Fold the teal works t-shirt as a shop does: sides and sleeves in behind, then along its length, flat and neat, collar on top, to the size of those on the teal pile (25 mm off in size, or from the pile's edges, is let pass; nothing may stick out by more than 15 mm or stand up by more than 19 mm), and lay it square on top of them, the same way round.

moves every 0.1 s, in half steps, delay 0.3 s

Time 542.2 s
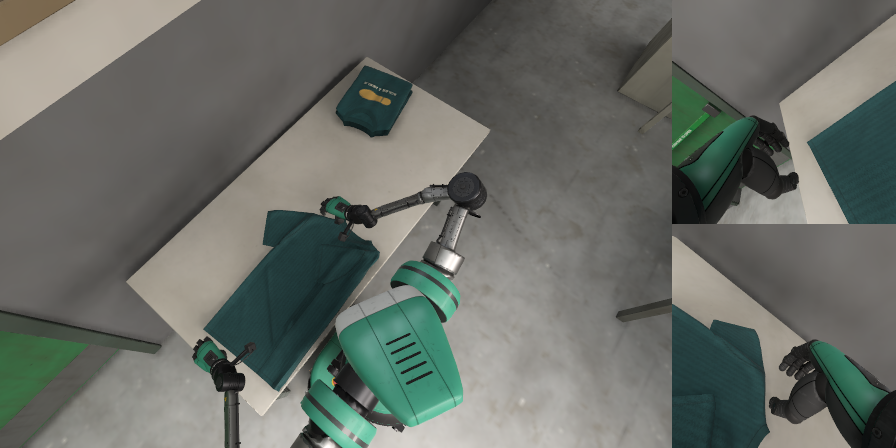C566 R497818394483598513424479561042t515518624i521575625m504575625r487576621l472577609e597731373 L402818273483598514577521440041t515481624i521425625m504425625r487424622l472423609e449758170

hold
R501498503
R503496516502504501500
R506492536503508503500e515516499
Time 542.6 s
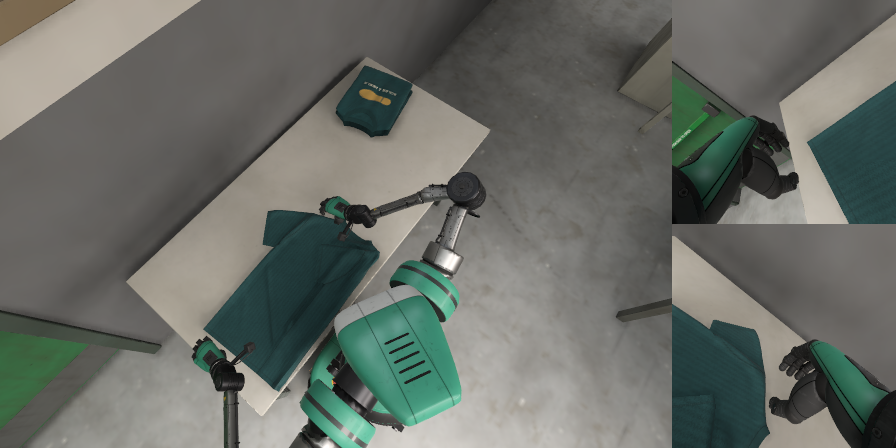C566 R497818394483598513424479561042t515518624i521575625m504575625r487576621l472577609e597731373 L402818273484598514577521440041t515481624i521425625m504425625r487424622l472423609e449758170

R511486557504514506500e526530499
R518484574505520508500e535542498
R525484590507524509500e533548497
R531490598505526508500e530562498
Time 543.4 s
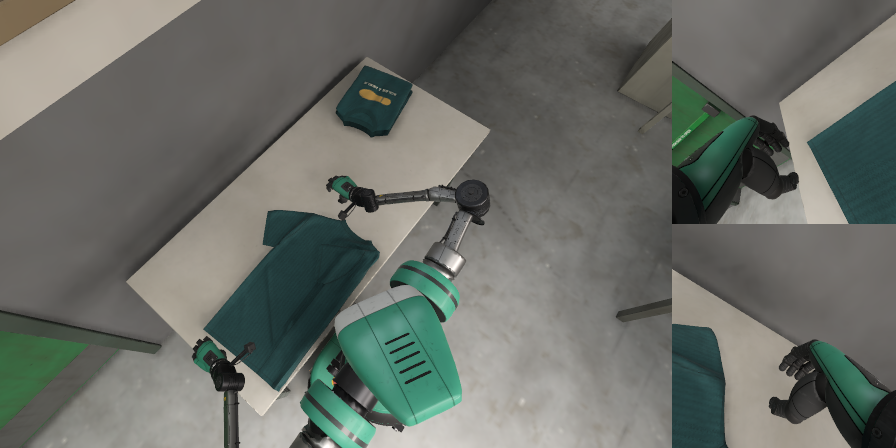C566 R505814421480595523443470576042t515518624i521575625m504575625r487576621l472577609e607746372 L402818273484598514577521440041t515481624i521425625m504425625r487424622l472423609e449758170

R502558560489520502500e475606506
R472564541485512501500e454602509
R448570522484506498500e432596512
R420568503482498496500e415586512
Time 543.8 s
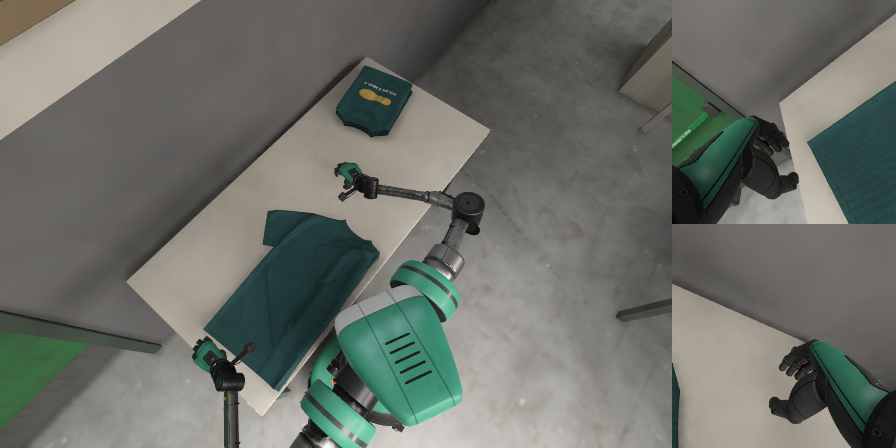C566 R509823438481596520458473586042t515518624i521575625m504575625r487576621l472577609e606768372 L402818273484598514577521440041t515481624i521425625m504425625r487424622l472423609e449758170

R395558484483490494500e400572511
R376546466486482493500e388556509
R366528454488478491500e383536507
R362510446493474491500e382520504
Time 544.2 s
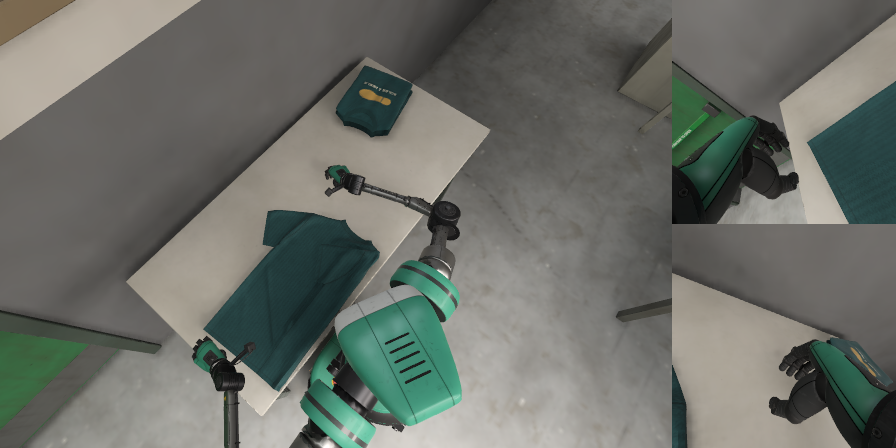C566 R493837438483598506456487589042t515518624i521575625m504575625r487576621l472577609e588786375 L402818273484598514577521440041t515481624i521425625m504425625r487424622l472423609e449758170

R366494441495472490500e386506499
R376482438499472491500e393494496
R389474441503474491500e405484491
R407470445503476491500e417480489
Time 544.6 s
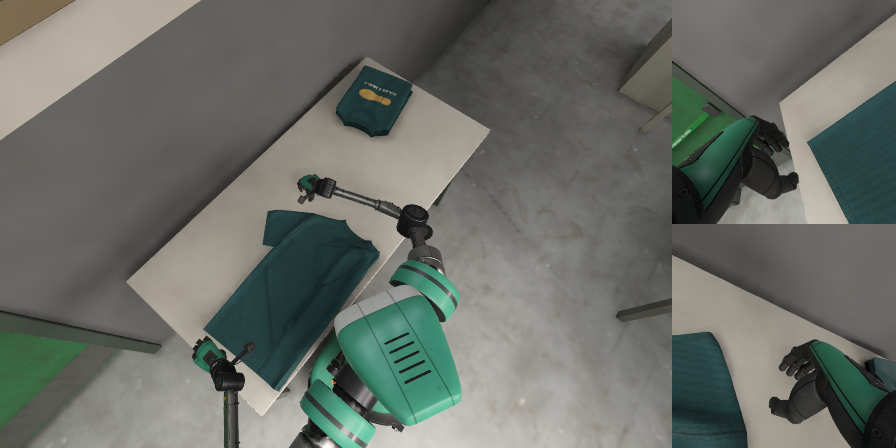C566 R465841427490599497440497580042t515518624i521575625m504575625r487576621l472577609e563791375 L402818273484598514577521440041t515481624i521425625m504425625r487424622l472423609e449758170

R423470453505478493500e431480490
R441472464504482495500e448480492
R458478474504488495500
R476486485503494497500
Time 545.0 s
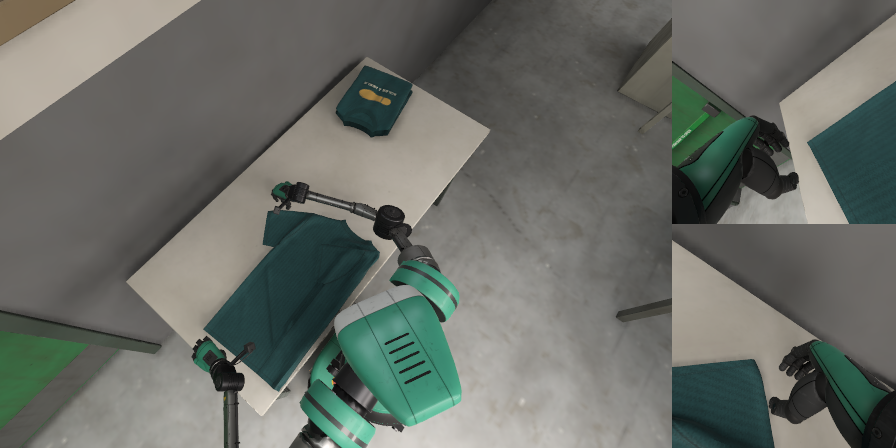C566 R444835415498600498426500567042t515518624i521575625m504575625r487576621l472577609e545787373 L402818273484598514577521440041t515481624i521425625m504425625r487424622l472423609e449758170

R490494492
hold
hold
hold
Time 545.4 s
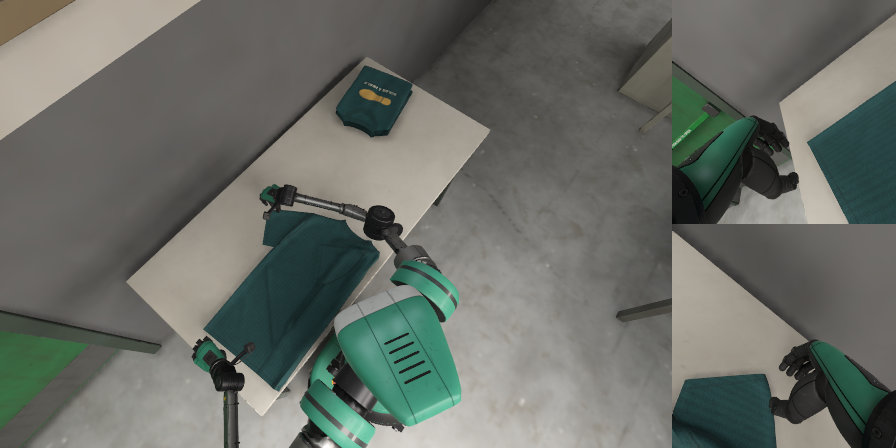C566 R438832411500600500422500563042t515518624i521575625m504575625r487576621l472577609e539785372 L402818273484598514577521440041t515481624i521425625m504425625r487424622l472423609e449758170

hold
L496502501
L483508507499498497500
L466518518497496497500
L451526531496496494500
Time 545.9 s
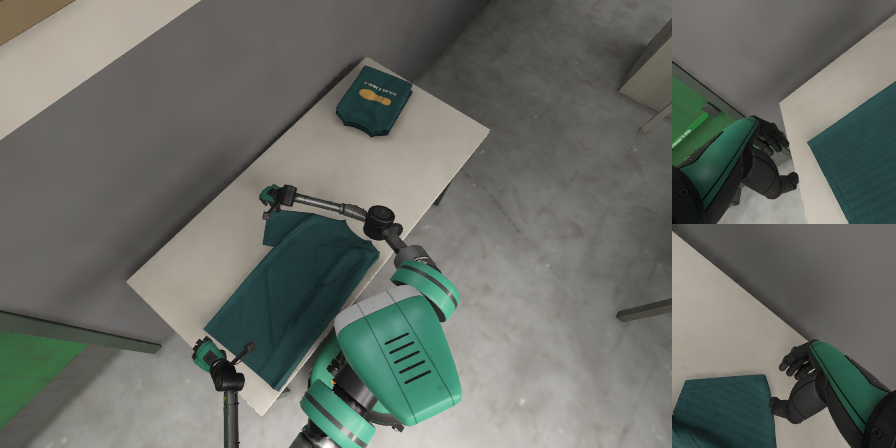C566 R438832411500600500422500563042t515518624i521575625m504575625r487576621l472577609e539785372 L401818273484598514577521440041t515481624i521425625m504425625r487424622l472423609e449758170

R500500500500498500500 L443536541495498492500e461552556
L443542552491498488500e456550569
L451544559490500488500e456548580
L462542565490502488500e462542582
